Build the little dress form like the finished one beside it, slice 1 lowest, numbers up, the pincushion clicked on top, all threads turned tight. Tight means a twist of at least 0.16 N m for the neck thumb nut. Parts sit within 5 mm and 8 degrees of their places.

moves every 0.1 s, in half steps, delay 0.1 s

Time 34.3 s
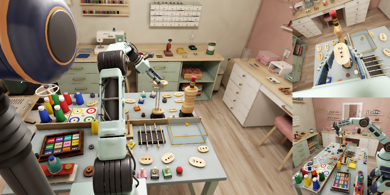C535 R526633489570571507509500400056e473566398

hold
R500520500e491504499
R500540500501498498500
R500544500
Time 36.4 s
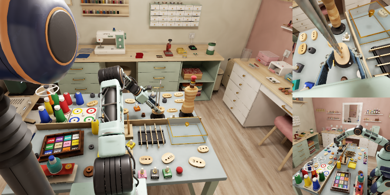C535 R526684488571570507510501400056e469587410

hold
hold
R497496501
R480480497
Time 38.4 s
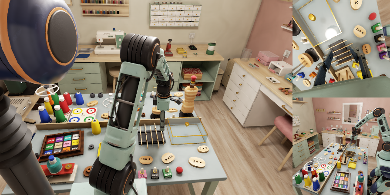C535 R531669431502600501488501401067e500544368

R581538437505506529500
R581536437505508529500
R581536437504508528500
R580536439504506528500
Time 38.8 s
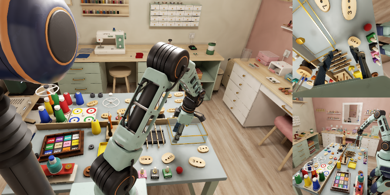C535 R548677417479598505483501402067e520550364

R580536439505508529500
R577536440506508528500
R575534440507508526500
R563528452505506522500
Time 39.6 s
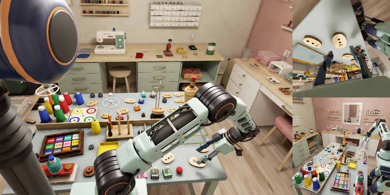C535 R576690396447584514474500403067e552575355

hold
R500518500
R499536502
R499542502
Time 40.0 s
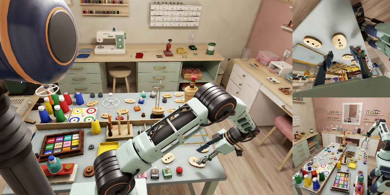C535 R576691396448584514474500403067e552576355

R499540502e509522512
R500532500
R500520500
hold
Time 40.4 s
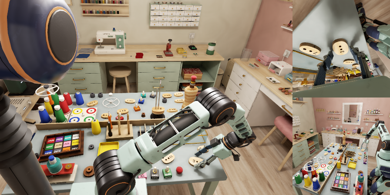C535 R575699396448584514474500403068e554581357

R500502500
hold
R500500500
R500500500500500500484
hold
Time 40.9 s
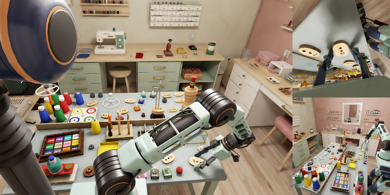C535 R575700396448584514474500403067e555581357

hold
hold
hold
R500500500500500500491
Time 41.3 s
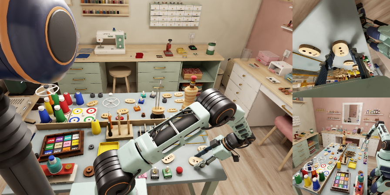C535 R575700396448584514474500403056e555581357

R500496500
R498472503500504500500
R496448510500508500500
R491442522500520500500
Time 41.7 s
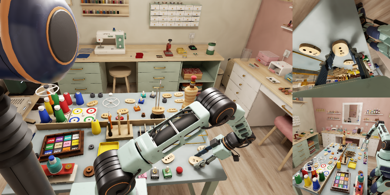C535 R575698396448584515473500404056e554580356

R483450539499532502500
R480458544499536502500
R480462547500538500500
R480462547502538501500
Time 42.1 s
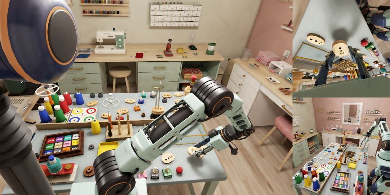C535 R572687404452584524454499411056e548570355

R481462545502538501500
R483462543500538500500
R480462544500536500500
R480462547500536500500
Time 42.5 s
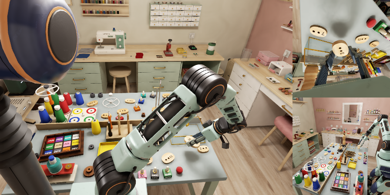C535 R568678414462584538430500429056e539560354

R483464543500538500500
R481462545502538501500
R483462543502536501500
R483464543500536500500
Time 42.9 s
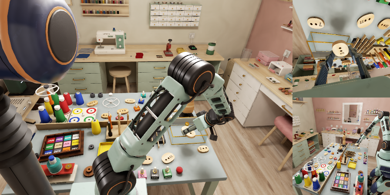C535 R564670424475584548412500452056e529551353

R481462545500538500500
R480462544500538500500
R481462545500538500500
R481462545500538500500
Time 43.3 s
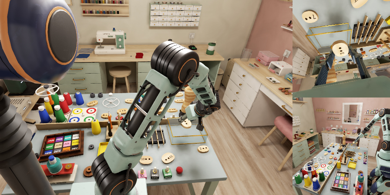C535 R560662433489584553402501479056e518544353

R481462545500538500500
R481464542500536500500
R481462545500538500500
R481462545500540500500
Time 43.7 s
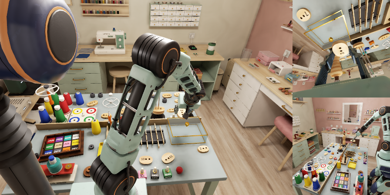C535 R556654443505584554400501508056e506540354

R481462545500538500500
R483462543500538500500
R483464543502538501500
R479464546502540501500
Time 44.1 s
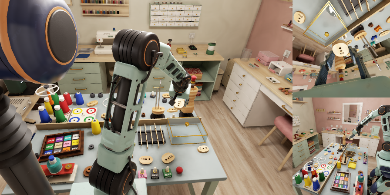C535 R552645453520584551407501536056e494539358

R477464545500540500500
R477464545500540500500
R477464545500540500500e431522547
R477464545501538498500
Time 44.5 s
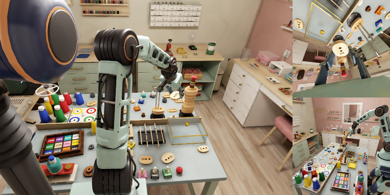C535 R548637463534584543421500561056e481540365

R476464546501538498500
R476466542500538500500
R475466544502540501500
R474468542501538498500
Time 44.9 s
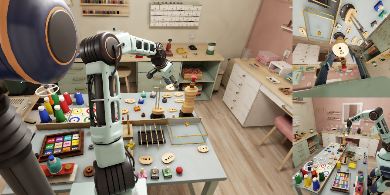C535 R542628472545584532442500581056e469547377

R469470542501538498500
R466474540500538500500
R461476540502538501500
R461482537500534500500
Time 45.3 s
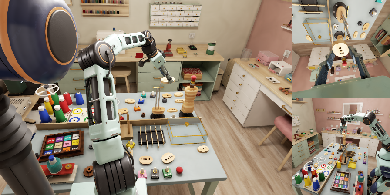C535 R535621481552583518468500595056e462559389

R461488532500530500500
R473508521500520500500
R486522510502510501500
R495518504
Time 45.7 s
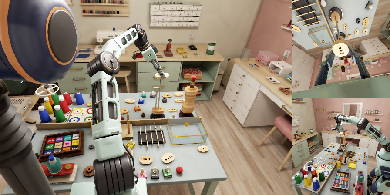C535 R527620488555583505490500599056e464572400

hold
R500500500500500500500
hold
R500500500
R500504500
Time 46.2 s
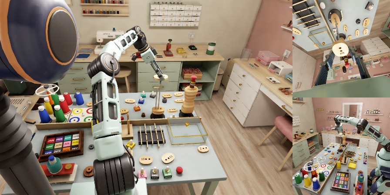C535 R527622489555583505491499600056e464573401

R500510500
R500514500
R498516499
R498520499
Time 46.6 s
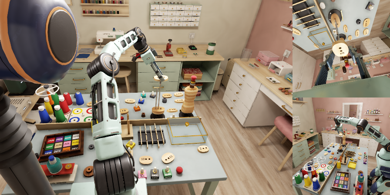C535 R527624489555583505491499600056e463573401

R501522498
R501524498
R498524499
R498518499
